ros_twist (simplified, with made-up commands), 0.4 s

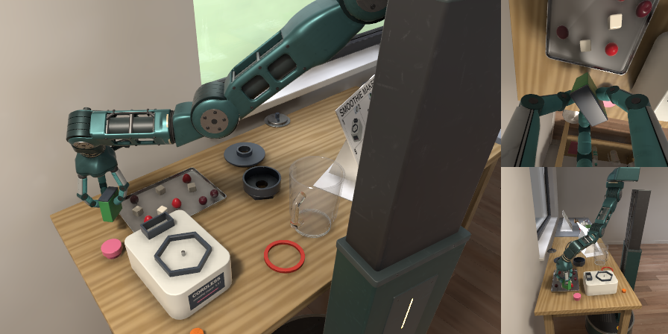R 375 473 112, -1 3 -100, -100 10 1, 29, tips 0 -20 150, 24 14 152, -18 10 150. Base. Camera -451 487 742, 72 -36 -59, -46 -89 -2

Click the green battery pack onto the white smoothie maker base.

twist: {linear: {x: -0.062, y: -0.032, z: 0.002}, angular: {x: 0.06, y: 0.05, z: -1.63}}
gripper: {position: 0.014}
thumb: {thumb_x: 0.000, thumb_y: 0.000, thumb_z: 0.000}
index: {index_x: 0.000, index_y: 0.000, index_z: 0.000}
middle: {middle_x: 0.000, middle_y: 0.000, middle_z: 0.000}
cmd_vel: {linear: {x: 0.000, y: 0.000}, angular: {z: 0.000}}
